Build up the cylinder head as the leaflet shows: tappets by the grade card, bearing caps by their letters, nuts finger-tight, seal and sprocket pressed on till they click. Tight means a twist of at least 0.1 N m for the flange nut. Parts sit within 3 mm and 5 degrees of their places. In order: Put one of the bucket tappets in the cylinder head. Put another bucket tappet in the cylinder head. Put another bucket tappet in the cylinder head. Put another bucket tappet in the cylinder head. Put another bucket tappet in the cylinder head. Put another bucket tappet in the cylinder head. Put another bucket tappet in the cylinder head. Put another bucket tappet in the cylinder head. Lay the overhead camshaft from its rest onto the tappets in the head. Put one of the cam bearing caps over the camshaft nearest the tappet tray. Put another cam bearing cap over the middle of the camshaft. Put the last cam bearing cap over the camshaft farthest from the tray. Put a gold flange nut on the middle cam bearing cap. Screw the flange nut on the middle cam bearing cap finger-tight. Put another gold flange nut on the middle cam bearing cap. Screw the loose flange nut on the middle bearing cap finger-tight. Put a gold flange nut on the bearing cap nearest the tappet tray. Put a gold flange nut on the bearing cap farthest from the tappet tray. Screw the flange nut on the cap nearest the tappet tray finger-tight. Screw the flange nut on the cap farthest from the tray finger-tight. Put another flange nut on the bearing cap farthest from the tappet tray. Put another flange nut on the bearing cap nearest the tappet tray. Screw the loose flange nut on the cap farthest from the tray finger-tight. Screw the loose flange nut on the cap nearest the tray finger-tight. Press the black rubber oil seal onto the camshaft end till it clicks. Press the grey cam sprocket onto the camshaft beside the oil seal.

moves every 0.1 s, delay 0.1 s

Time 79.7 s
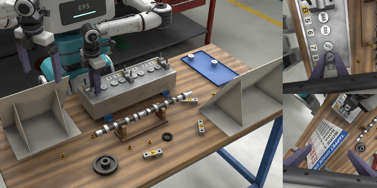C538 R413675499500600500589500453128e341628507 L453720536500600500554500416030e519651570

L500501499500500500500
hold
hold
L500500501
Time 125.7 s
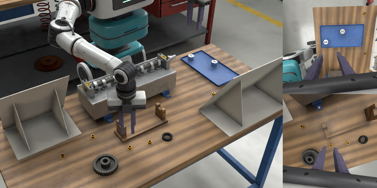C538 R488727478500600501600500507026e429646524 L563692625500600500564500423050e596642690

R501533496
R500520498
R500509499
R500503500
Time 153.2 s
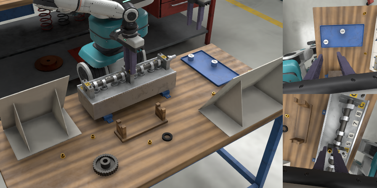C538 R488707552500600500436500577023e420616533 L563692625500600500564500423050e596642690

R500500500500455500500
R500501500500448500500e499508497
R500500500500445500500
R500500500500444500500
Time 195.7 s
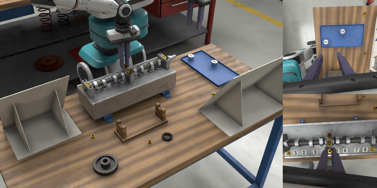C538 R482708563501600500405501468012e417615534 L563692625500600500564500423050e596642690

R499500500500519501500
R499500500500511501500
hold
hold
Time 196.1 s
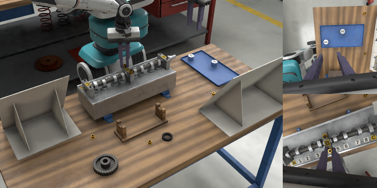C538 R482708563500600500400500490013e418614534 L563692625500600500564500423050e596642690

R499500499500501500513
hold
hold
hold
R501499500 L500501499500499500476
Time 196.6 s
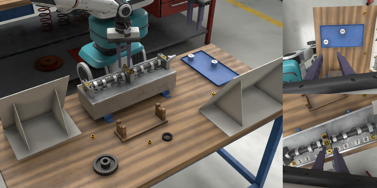C538 R481708563500600500400500491026e417614534 L562692625500600500564500423050e596642690

R500492500 L502505494500496500500
R499485496500499500500 L504510487500491500500
R493482482500495500500 L508519474500483500500
R487485468500488500500e467510502 L512527463500476500500
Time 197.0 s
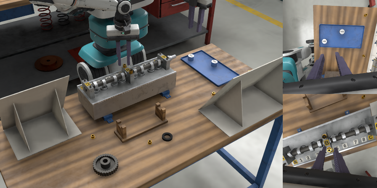C538 R481703562500600500401500490026e416613535 L564695621500600500572500430029e597643688

R483495460500474500500e466519500 L514533455500471500500
R482505457500461500500e470525498 L515535451499468499500
R482511456500455501500e474531496 L515537451499467499500
R482511456499454500500e477532498 L516537451499467499500
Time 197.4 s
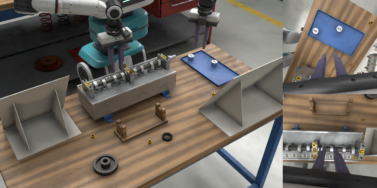C538 R474702544501600501414501448026e401621535 L570710602500600501595501468026e598647673

R482511456499453500500 L516537450499467499500
R482510457499453500500 L515536450499467499500
R482511457499454500500 L515536451499468499500
R482511456499454500500 L515534453498469499500e484516460
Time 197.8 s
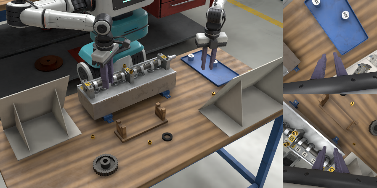C538 R466707525501600501468501405026e392633535 L576726581500600502599500517026e594653655

R483510456499453500500 L513530459498473499500e484512467
R483511457499454500500 L511524467498478499500
R482515457499459500500 L507516477499485500500
R483521458499465500500 L505509486499491500500
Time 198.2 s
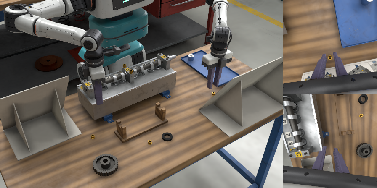C538 R458712506500600501534501406026e389638535 L582738565500600501586500551026e587660640

R486535465499479500500 L502504493499496499500
R491547475 L501501497499498499500
R495548487 L500500499
R499542496
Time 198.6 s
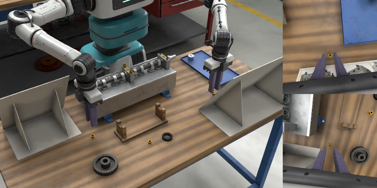C538 R452729493500600501557501418026e391642533 L582740562500600500582500557026e585661636

R501529500
R501517500499500500500
R500508500
hold
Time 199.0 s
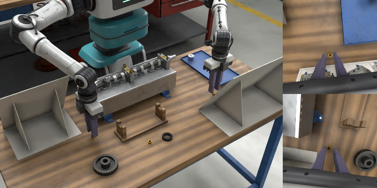C538 R452740492500600500557500418026e394646531 L582740562500600500582500557026e585661636

hold
hold
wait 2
R500506501500504500500 L501502500500508500500
R500511502500507500500 L501505499500516500500
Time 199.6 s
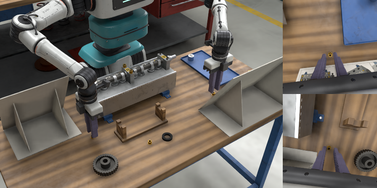C538 R452740492500600500557500418026e394646531 L582740562500600500582500557026e585661636

R500513502 L500509499500520500500
R500511501 L500511499500519500500
R500506500 L500511500500512500500
R500502500500500500474 L500508500500504500474
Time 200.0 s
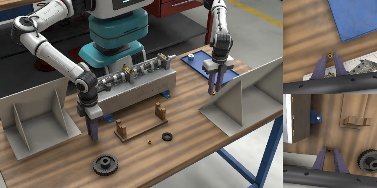C538 R452745493500600500551500414026e395647531 L583743562500600500594500533026e584663636

R500500500
hold
L500500500
hold
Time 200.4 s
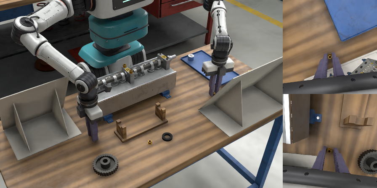C538 R452745493500600500551500414025e395647531 L583745562500600500596500529012e584664635

hold
R500499500 L500499500
R500491500 L499492501
R500480500 L495483502500498500500
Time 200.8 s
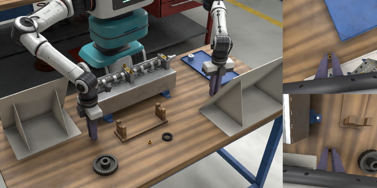C538 R452745493500600500551500414012e395647531 L583745562500600500596500530012e584664635

R500463500 L483472505500489500500e506484506
R500449500 L469466509500477500500e507482508
R500439501 L460462512500466500500e506481507
R499437503500499500500e493484506 L456462514501458501500e503482503
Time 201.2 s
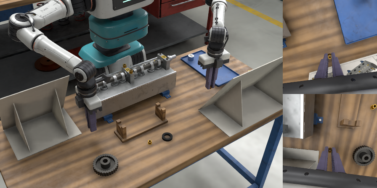C538 R452730493500600500552499414012e391644533 L575734564501600500589500546012e586658638

R499444509500492501500 L455462514501454501500e501483500
R498454516501482501500e498493502 L455461514500453501500e498482497
R498470519501468501500e492497505 L454462514500453501500e496482494
R498483519500458500500e492498505 L454462514501453501500e493480491
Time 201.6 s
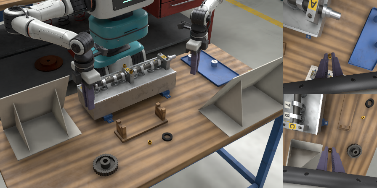C538 R452706497500600500562499422012e387640536 L556717570501600499542500591012e587650639

R498491520500454500500e492501505 L454462514501454501500e491479489
R498494521501453501500e492503505 L456465513500457501500e490479488
R498496522500452501500e492504505 L462482511500471501500e490487488
R498499523500452500500e493503505 L471500509501487501500
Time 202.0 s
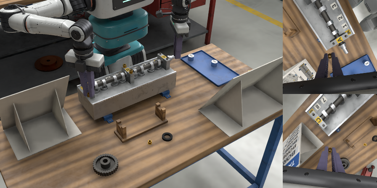C538 R451700505500600500597500477012e383640538 L537701576501600499476501597012e584641634

R498499522501453500500 L484510505
R498499522501453501500 L494512502
R499500522500453501500 L499508500
R498501522500455500500
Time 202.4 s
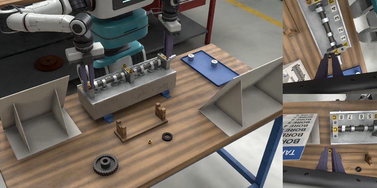C538 R450700515500600500588500547012e380642540 L529703578500600500465500594012e582642631

R498504522501465500500
R498507521501477500500
R499510514500488500500
R500511506
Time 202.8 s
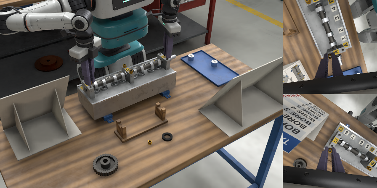C538 R449701525500600500552500585012e377644542 L529704578500600500465500594012e582642631

R500508502
hold
hold
hold
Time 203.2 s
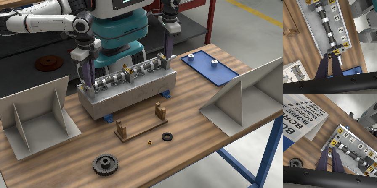C538 R449704526500600500549500587012e376645543 L529704578500600500465500594012e582642631

R500501499 L500501500
R499502499 L500503500
R499504500 L500504500
R500504500 L500504500
R500504500 L500503500
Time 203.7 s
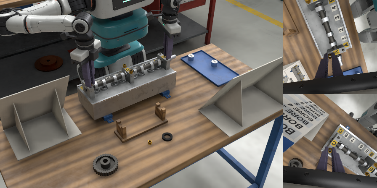C538 R449705526500600500549500587012e376646543 L529705578500600500465500594012e582642631

R500505500 L500503500
L500503500
hold
hold
